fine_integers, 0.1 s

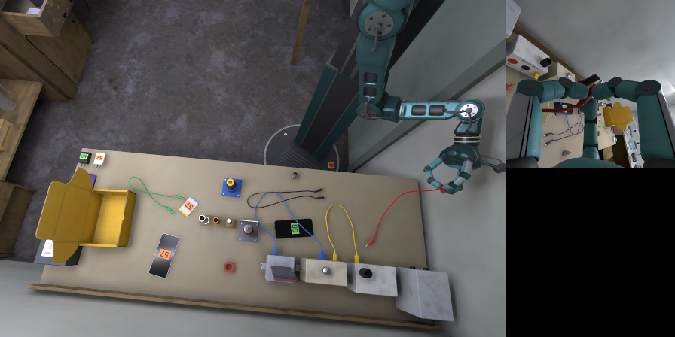R 225 420 368, 99 6 -16, 13 -84 53, 8, tips 0 -12 136, 10 6 136, -12 7 136. Base. Camera 688 71 1072, -24 -17 -95, -61 80 1
22527,41991,36772,20619,6699,17920,842,0,-1228,13593,965,557,13567,-1222,705,13564,0,0,0

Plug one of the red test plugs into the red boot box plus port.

21721,42222,34529,21202,7154,17592,0,0,-705,13244,894,416,13620,-521,5,12898,-27,0,-3
